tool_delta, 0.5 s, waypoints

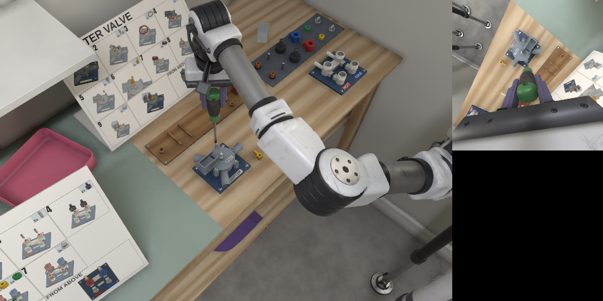R -31 699 589, 0 100 -2, -100 0 -6, 31. Base. Camera 931, 0 84 55, 100 0 0

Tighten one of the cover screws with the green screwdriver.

R500495505500500500490 B500500500
